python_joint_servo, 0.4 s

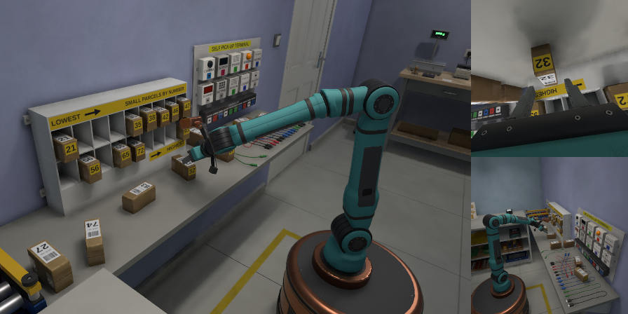R joints -17 1 113 -56 45 85, 758 81 101, 64 -41 -66, 55 84 1, 58. Base. Camera 387 1201 728, 15 -88 -46, -97 -21 9
arm.servo_j([-0.301, 0.025, 1.967, -0.970, 0.778, 1.475])
arm.gripper.move(0.058)
base.move(0.000, 0.000, 0.000)

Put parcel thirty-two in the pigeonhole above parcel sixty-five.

arm.servo_j([-0.298, 0.021, 1.974, -0.971, 0.777, 1.476])
arm.gripper.move(0.057)
